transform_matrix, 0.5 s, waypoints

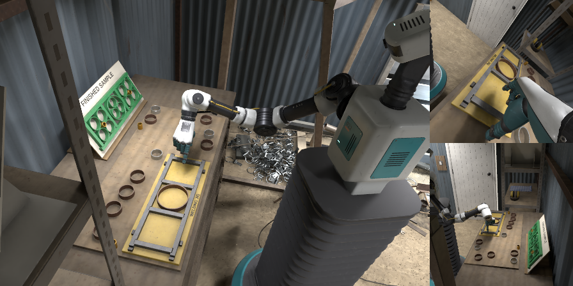R 510 -316 89, 0 2 -100, 33 94 2, 67, tips 15 -10 124, 16 102 125, 6 43 79, -10 40 66, -21 39 59. Base. Camera 602 598 959, -16 -73 -66, -99 14 9
matrix: -0.945 0.327 0.004 0.510 0.327 0.945 0.016 -0.316 0.001 0.016 -1.000 0.089; gripper: 0.067; thumb: 0.015 -0.010 0.124; index: 0.016 0.102 0.125; middle: 0.006 0.043 0.079; ring: -0.010 0.040 0.066; little: -0.021 0.039 0.059
base: 0.000 0.000 0.000

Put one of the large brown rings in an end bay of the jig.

matrix: -0.927 0.376 0.004 0.509 0.376 0.926 0.016 -0.322 0.002 0.017 -1.000 0.089; gripper: 0.047; thumb: 0.015 0.006 0.124; index: 0.015 0.091 0.126; middle: 0.006 0.044 0.074; ring: -0.010 0.040 0.065
base: 0.000 0.000 0.001
